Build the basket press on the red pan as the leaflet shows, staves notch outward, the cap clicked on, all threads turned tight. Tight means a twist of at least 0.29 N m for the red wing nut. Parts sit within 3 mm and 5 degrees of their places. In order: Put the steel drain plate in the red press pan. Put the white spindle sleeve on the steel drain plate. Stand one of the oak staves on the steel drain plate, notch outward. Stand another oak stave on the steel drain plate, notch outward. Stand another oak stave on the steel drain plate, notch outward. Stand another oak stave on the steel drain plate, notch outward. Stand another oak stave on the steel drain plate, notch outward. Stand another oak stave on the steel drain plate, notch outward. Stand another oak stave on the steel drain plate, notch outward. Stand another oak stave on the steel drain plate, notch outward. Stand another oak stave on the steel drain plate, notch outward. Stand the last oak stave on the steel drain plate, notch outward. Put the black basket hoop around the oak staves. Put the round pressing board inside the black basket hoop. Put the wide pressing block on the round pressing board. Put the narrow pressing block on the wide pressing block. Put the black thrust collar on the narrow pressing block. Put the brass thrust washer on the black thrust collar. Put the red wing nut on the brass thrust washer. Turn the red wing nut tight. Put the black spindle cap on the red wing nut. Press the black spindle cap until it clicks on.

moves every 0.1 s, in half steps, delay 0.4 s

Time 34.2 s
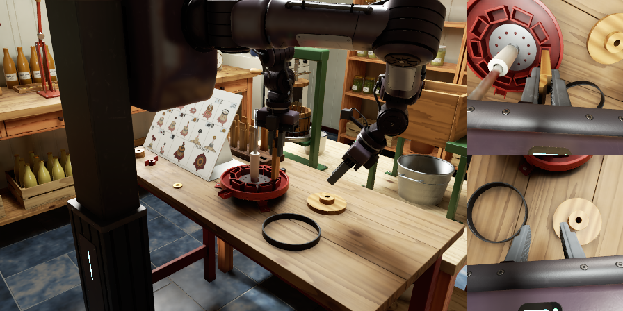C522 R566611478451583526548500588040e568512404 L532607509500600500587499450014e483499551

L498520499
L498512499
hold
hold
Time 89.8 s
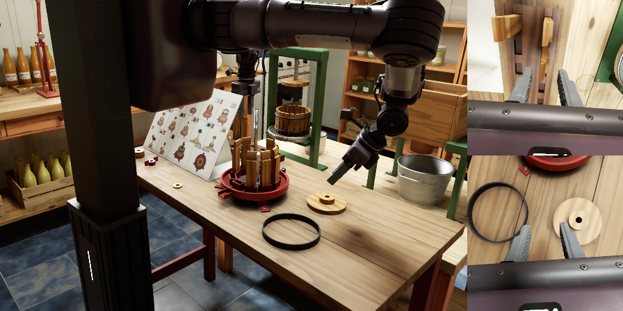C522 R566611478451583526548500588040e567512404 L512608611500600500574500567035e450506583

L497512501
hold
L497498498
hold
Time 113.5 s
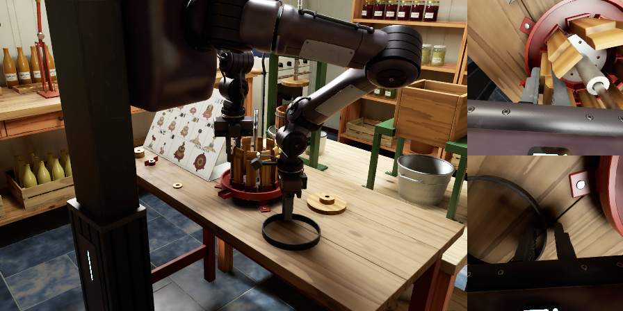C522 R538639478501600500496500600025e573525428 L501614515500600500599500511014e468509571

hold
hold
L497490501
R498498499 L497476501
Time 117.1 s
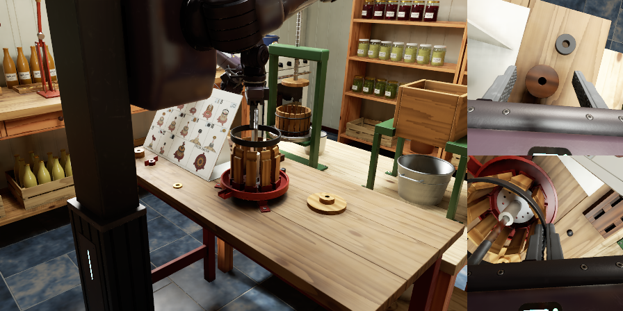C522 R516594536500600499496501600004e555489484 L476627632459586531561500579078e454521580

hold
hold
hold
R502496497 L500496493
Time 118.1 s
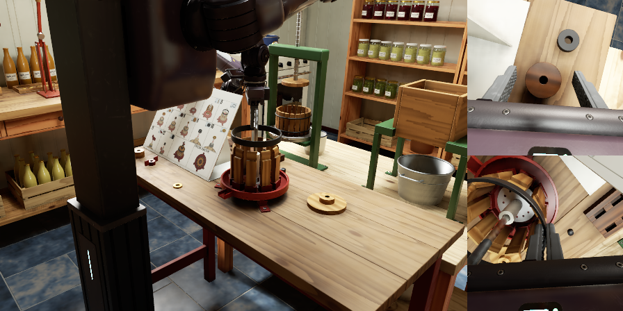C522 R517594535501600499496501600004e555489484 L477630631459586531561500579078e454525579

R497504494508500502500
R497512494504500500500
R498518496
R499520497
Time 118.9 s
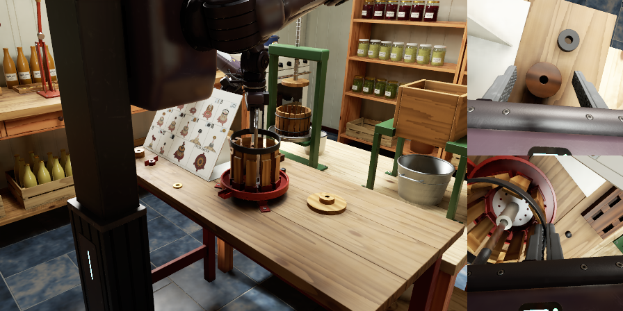C522 R516598535500600505496495600004e558491482 L477630631459586531561500579078e454524579

hold
hold
R499500497502500501510
R499500497502500501509
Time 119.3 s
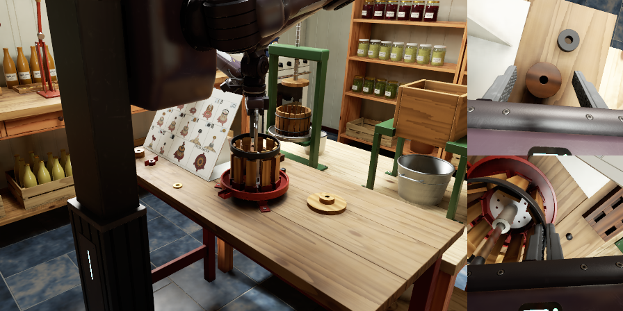C522 R516601535500600505496495600004e557493483 L477630631459586531561500579078e454524579

hold
hold
hold
hold
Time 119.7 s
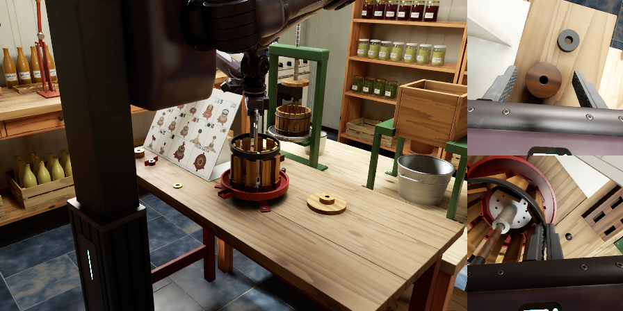C522 R516601535500600506496494600004e558493482 L477630631459586531561500579078e454524579

R499496497
R500484496
R505470496499500502500
R525464496498500511500
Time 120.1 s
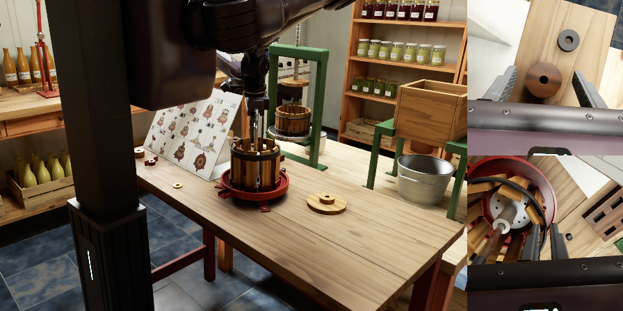C522 R516601535500600506496494600013e558493482 L477630631459586531561500579078e454525579

R551468492497500521500
R572488479497500529500 L500498496
R579510463498498531540
R577528448496498530540
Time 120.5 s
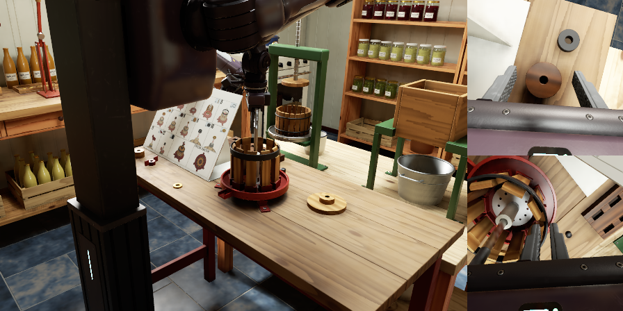C522 R517597535498600505496495600013e558492481 L476630631459586531561500579078e454525579

R569540436496500530540e528530435
R564550431497500529540e523538441
R563556428497500526540e521552448
R564562426496500523540e514562460
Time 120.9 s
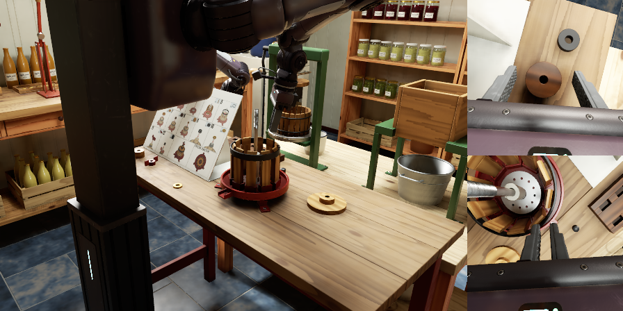C522 R533596529477597503496496600013e568493465 L477630631459586531561500579078e454525579

R566564430497500521528e505560475
R566564434497498521500e504558498
R565562440498498520500e498556515
R553554452499500518500e495554529
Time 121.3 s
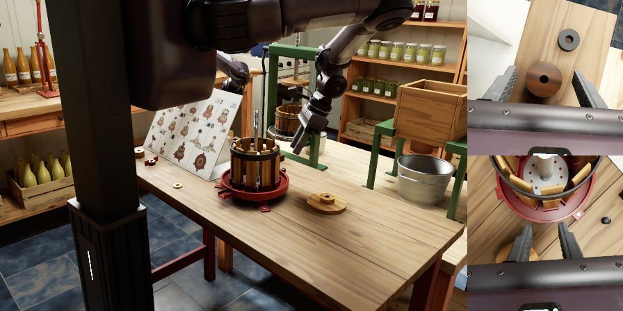C522 R548608514457590500497498600043e574502450 L477630631459586531561500579078e454525579

R541544466498500515500e489548542
R523530481498500511500
R509516492499500506500
R502504497
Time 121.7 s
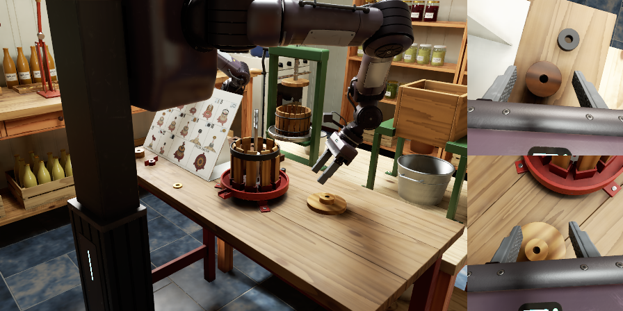C522 R563622500442582498496500600064e575514447 L477630631459586531561500579078e454525579

R498500496500498500500
hold
R497498501500500500500
hold
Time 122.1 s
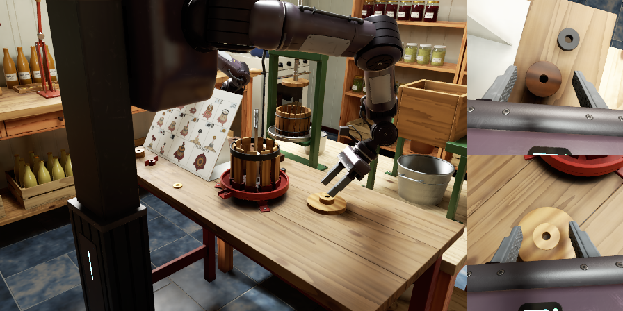C522 R568628496436577498496500600064e573522453 L477630631459586531561500579078e454525579

hold
R497506498
R494514499
R494526499500502500500
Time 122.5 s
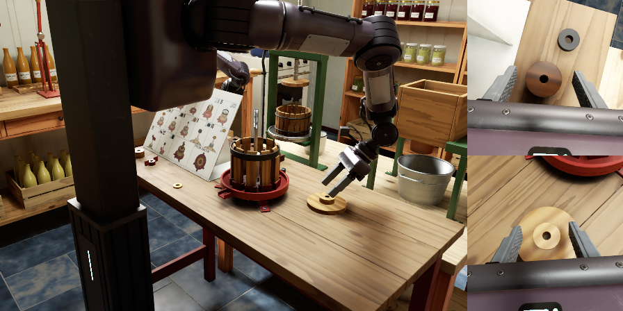C522 R568628496436577497496500600064e573522454 L477630631459586531561500579078e454525579

R496532500
R497528498
R498516499500500500460
R498506499500500500460
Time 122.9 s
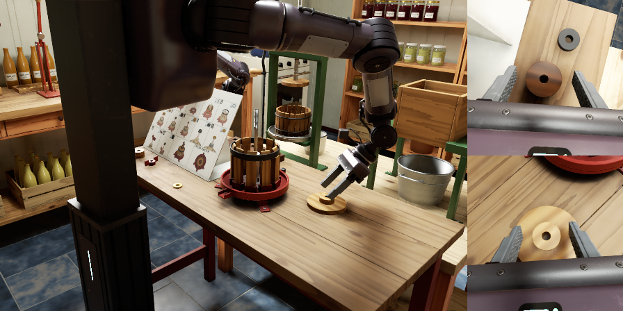C522 R568631497436577497496500600064e572523454 L477630631459586531561500579078e454525579

R498500496500500500460
R498500496
R497500498500500500460
R497500498501500498460
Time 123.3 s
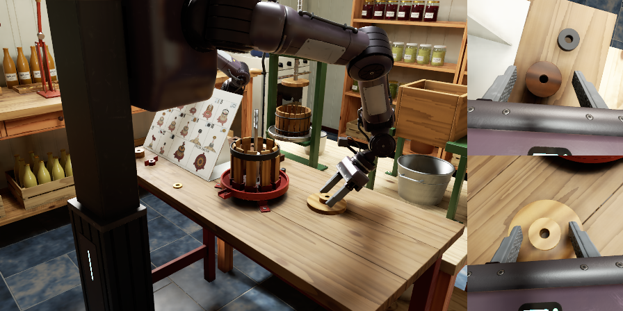C522 R568636497435576498497500600064e571528457 L477630631459586531561500579078e454525579

R497500498499500497490
R497498498500500500490
R497496498500500500490
R497484498
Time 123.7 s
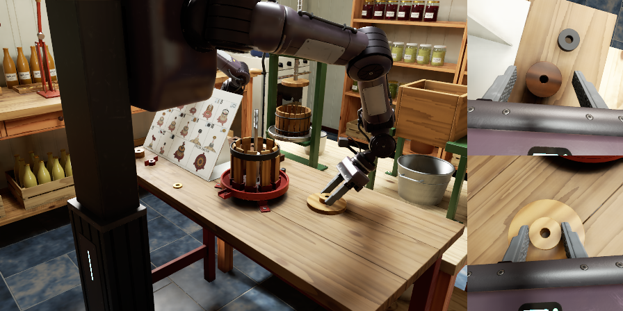C522 R568636497435576498497500600044e571528457 L477630631459586531561500579078e454525579

R496466500
R491440504
R482416508
R469398517
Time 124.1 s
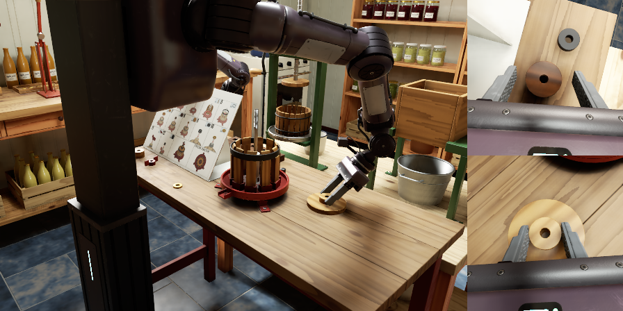C522 R567636496436577497496500600043e571528457 L477630631459586531561500579078e454525579

R455388525
R446388533
R441392537
R438394538e500462496
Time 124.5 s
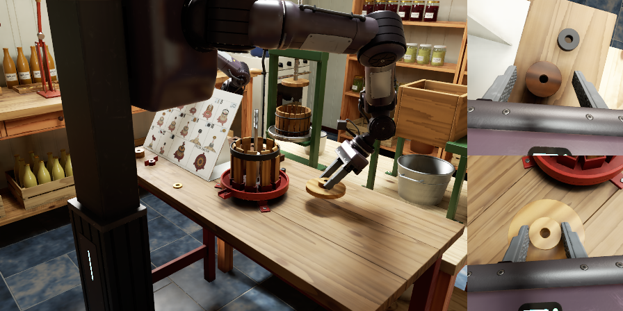C522 R565621498436577498497500600043e574520451 L477630631459586531561500579078e454525579

R437396537e495460504
R434396533e494450506
R429396530e493454508
R421402524e496470502
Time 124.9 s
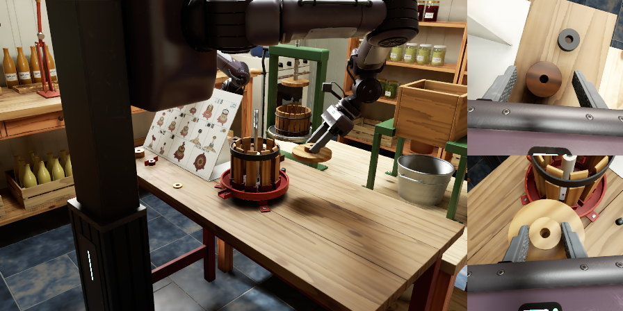C522 R554597506436577498497500600043e575509443 L477630631459586531561500579078e454525579

R414414512e496480500
R401448503
R393478500
R403494504
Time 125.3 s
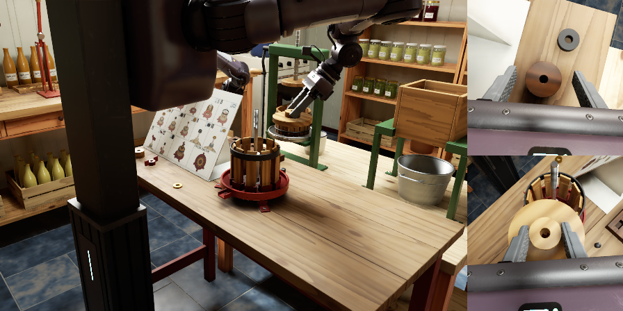C522 R539574514436577498497500600043e574499442 L477630631459586531561500579078e454525579

R425498510
R448498509
R468498507
R486498501
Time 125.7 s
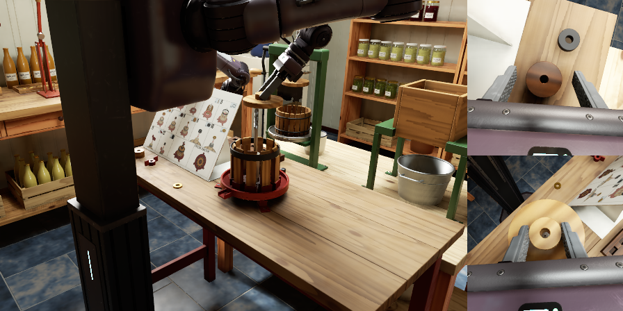C522 R518565515436577497496500600043e574498441 L477630631459586531561500579078e454525579

hold
R499498497
hold
hold
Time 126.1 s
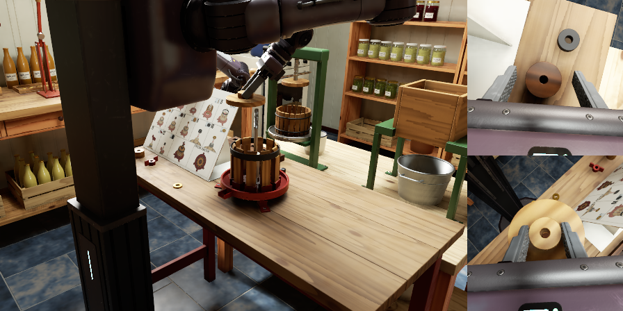C522 R508565517436577497497500600043e574500445 L477630631459586531561500579078e454525579

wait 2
R496500500
hold
R498498499
hold
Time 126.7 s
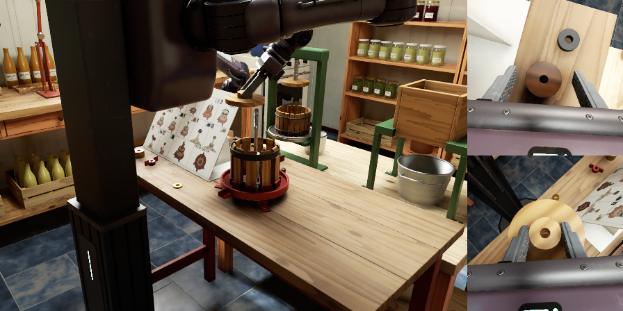C522 R508565517436577498497500600043e574500445 L477630631459586531561500579078e454525579

hold
R513500498
R527504497
R536510498
R540514498
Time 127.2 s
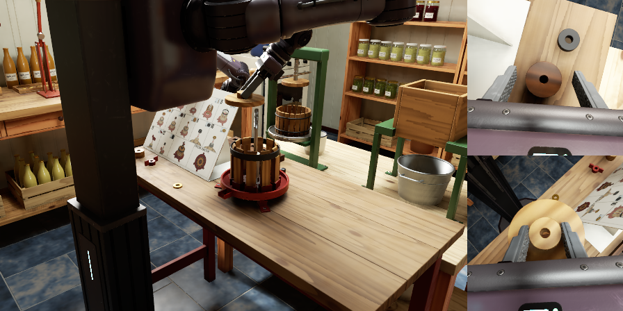C522 R507565517436577498497500600043e574500446 L477630631459586531561500579078e454525579

R527516497
R506518497
R497516498
R497512498
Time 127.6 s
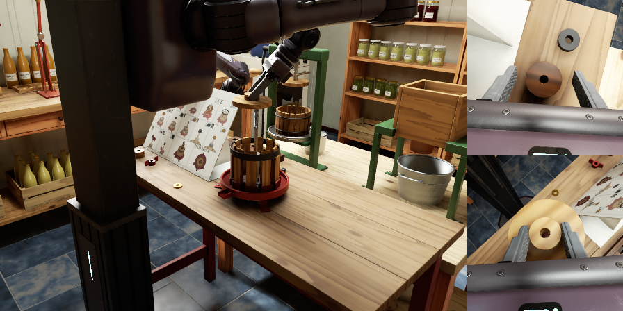C522 R514566517436576498497500600043e574500444 L477630631459586531561500579078e454525579

R498506499
hold
hold
hold
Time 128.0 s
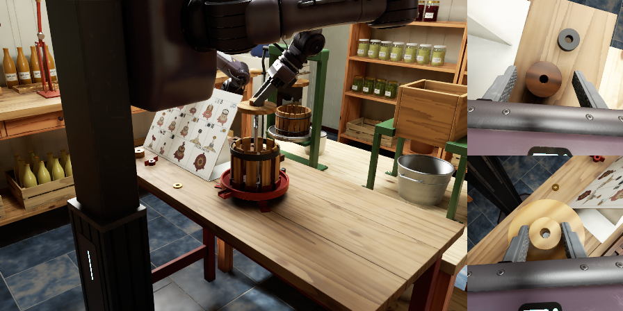C522 R516570517436577498497500600043e574501444 L477630631459586531561500579078e454525579

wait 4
R497512498 L498506496
R497532498 L498518496502500501500
R498560499 L498530496e512542479
R499582497 L499536497e512550475
R499592497 L497530498e514542476
